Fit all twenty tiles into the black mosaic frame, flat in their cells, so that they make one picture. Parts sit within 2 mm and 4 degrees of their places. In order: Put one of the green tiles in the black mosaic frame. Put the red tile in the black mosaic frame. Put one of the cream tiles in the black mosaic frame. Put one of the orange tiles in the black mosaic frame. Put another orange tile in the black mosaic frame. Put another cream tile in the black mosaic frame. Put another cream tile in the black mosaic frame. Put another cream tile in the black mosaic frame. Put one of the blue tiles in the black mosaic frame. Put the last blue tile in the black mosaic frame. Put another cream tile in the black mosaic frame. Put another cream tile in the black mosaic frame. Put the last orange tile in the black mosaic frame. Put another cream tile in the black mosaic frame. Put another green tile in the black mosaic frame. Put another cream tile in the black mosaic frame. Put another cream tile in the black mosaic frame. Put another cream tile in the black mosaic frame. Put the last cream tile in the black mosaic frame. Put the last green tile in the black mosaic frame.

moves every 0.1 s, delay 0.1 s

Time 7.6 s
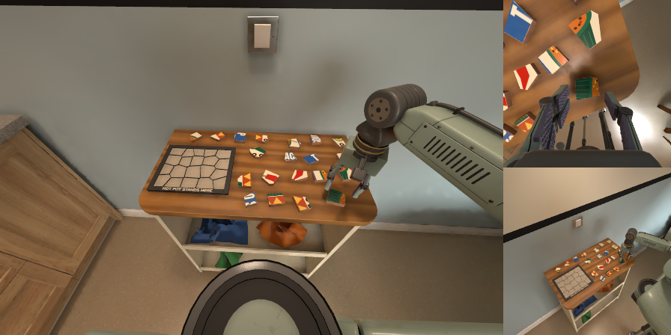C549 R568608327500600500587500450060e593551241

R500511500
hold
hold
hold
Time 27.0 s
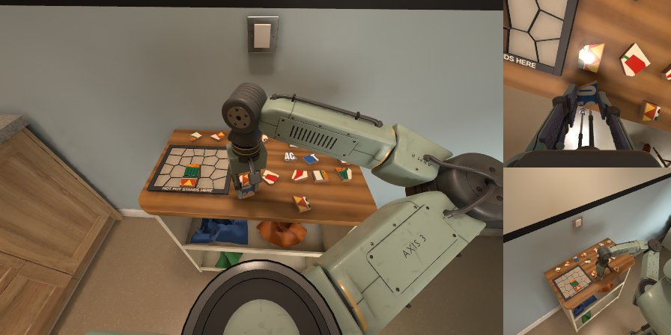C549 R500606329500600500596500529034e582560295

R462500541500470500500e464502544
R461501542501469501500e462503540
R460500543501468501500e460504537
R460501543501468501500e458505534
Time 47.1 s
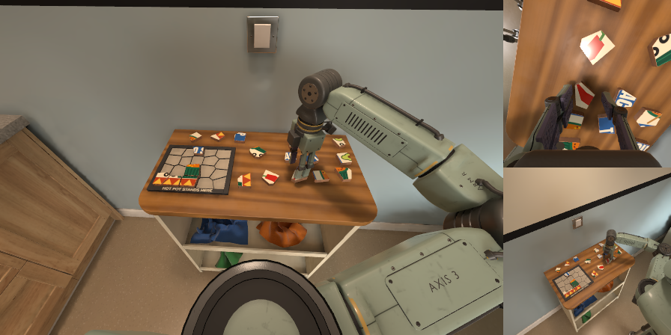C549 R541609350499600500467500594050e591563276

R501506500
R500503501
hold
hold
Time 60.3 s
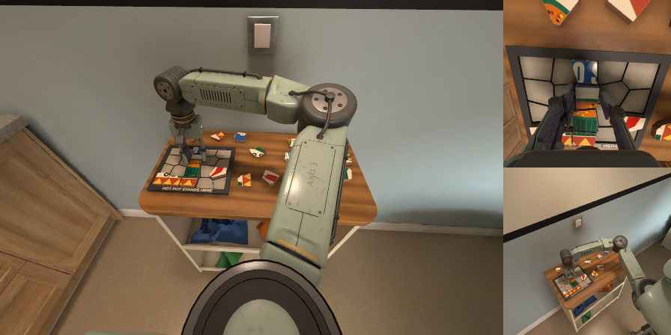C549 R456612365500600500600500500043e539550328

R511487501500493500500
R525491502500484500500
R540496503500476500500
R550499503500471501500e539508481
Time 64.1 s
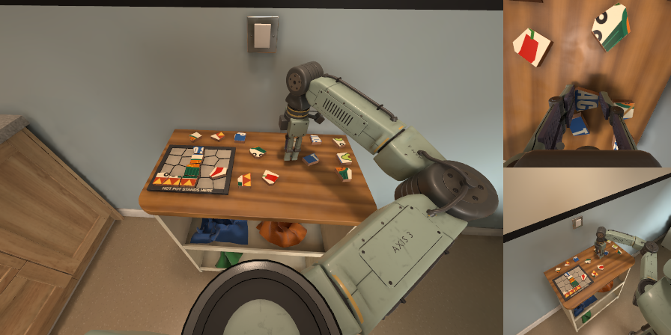C549 R536610370500600500490500599041e583566295

R471487502500501500500
R455494502
R443498503500501500500e477496530
R436499503e472494533
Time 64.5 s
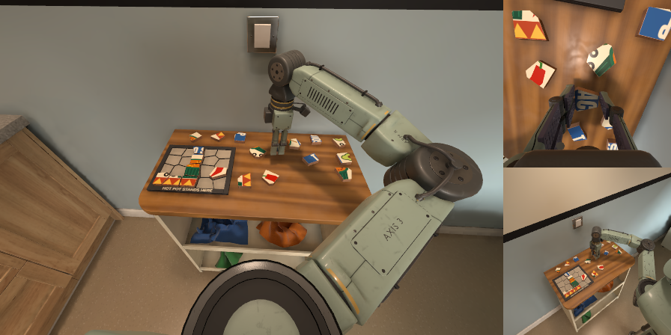C549 R518606371500600500491500600041e576562304

R435500503500501500500e468492533
R436500503e464493533
R435500504500501501500e462497532
R435500504e458497531
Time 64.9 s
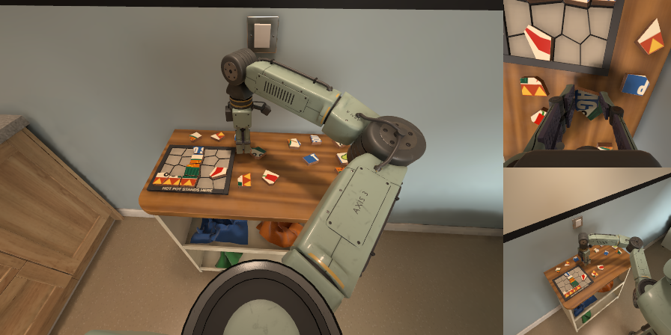C549 R490606373500600500492500600041e560560318

R435500503500501500500e454495529
R436500503e452496526
R436501503501501501500e451498523
R439502503501501501500e452500519
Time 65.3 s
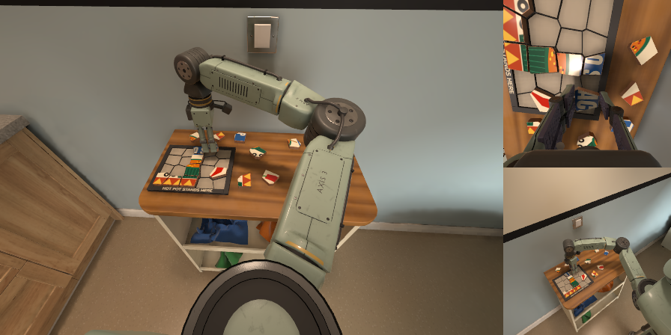C549 R465606374501600499493501600041e545558328

R451503503e458500514
R465505503
R480506502
R494506501500501500500
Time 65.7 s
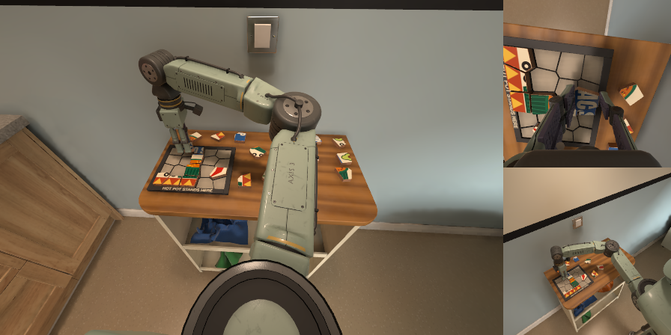C549 R445608375500600500494500600041e525559335

R500504500
hold
R500501500
hold
hold
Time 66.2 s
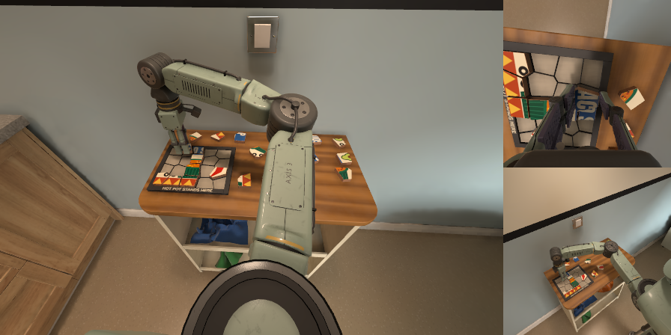C549 R444609375500600500495500600041e525560335

hold
R501505500
R501509501
R501510501
R500507501
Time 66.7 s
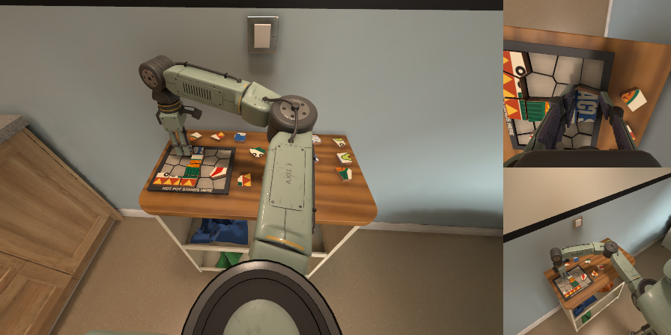C549 R445612375500600500495500600041e525561335

R500504500
R500502500500500500510
R500501500500500500505
hold
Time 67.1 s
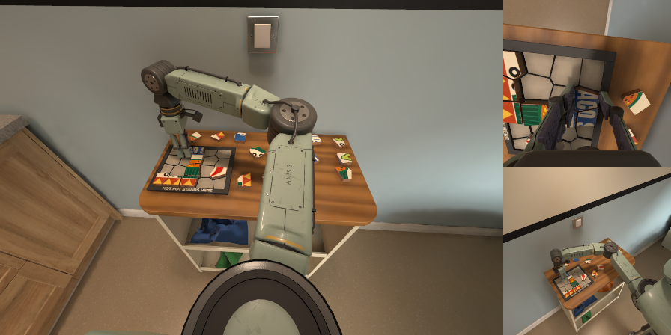C549 R445614375500600500495500600044e525562335

hold
hold
hold
R500494500
R501488500
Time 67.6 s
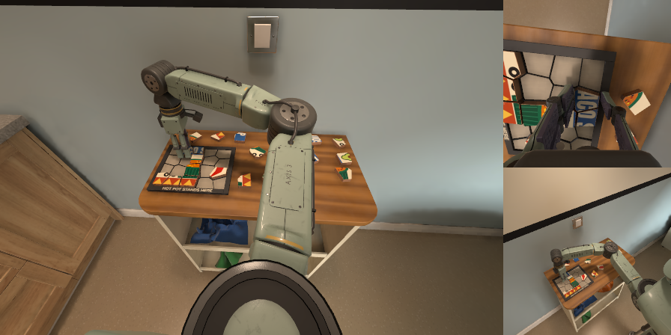C549 R445614375500600500495500600047e525562335

R505485500e504490497
R512487500500499500500
R527491498500497500500
R543496497500496500500
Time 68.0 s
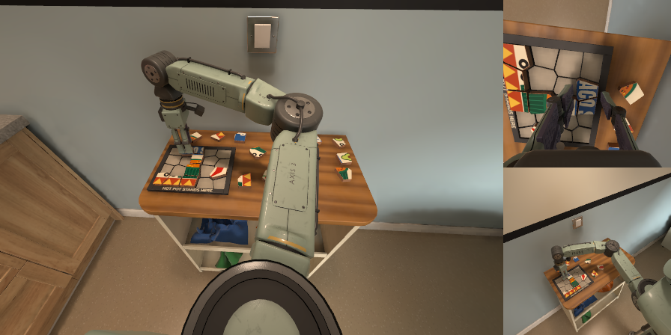C549 R448608375500600500494500600047e527559334

R555498496500495500500e547499483
R558499496500494500500e547500480
R560500496500494500500e547503477
R561501496499494500500e546506474
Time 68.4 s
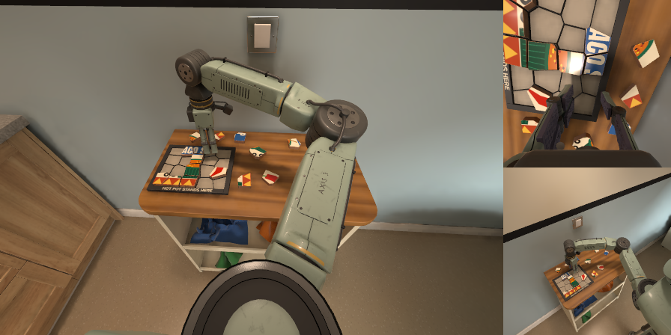C549 R476607373500600501485499599047e551560325

R560500496499494500500e541504473
R559499496500494500500e538503471
R560500495500495500500e535504470
R560501496500495499500e532507470
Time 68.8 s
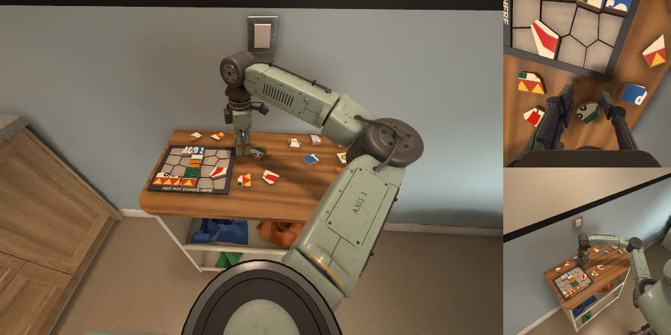C549 R502607372499600500476499597047e569562312

R561500496500494499500e529507470
R560500496499494500500e526504469
R559500496499494500500e522497469
R559500496500494499500e519489468
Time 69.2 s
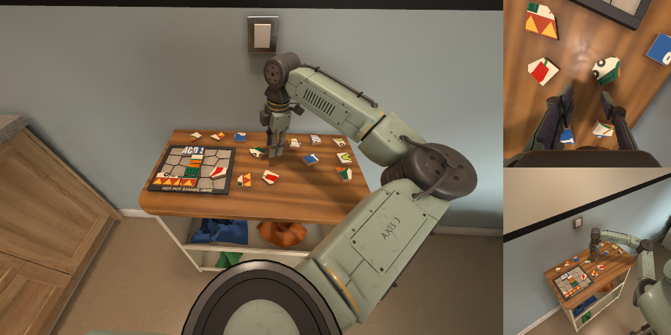C549 R528607370499600500467500595047e581563298

R559501495500495499500e517492469
R557502496500495500500e515500472
R546505497500496500500e511505480
R533508498500497499500e508506485
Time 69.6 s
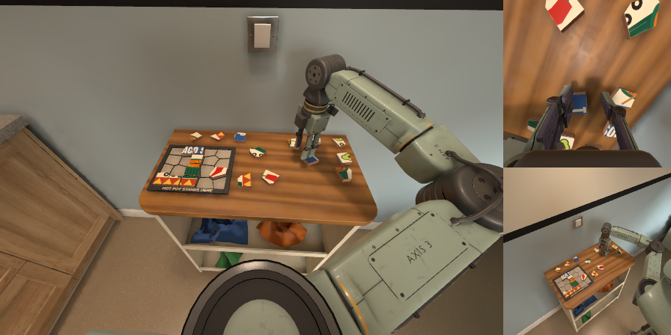C549 R552608368499600500460500592047e587563286

R518509498500498499500
R507508500
R501506501
R499503500
